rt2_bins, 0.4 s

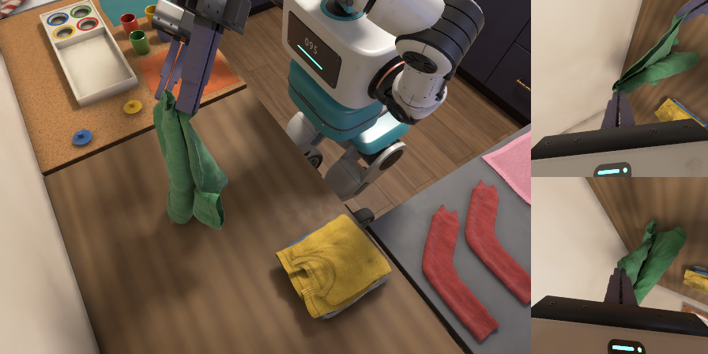R 513 -3 292, 72 49 -48, -69 57 -45, 3. L 511 168 423, 62 38 -69, -59 -36 -72, 4. Base. Camera 602 531 808, -27 -44 -86, -85 53 -1

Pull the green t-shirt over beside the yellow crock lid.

0 119 120 159 88 126 130 250 121 131 135 126 130 104 255 128 128 128
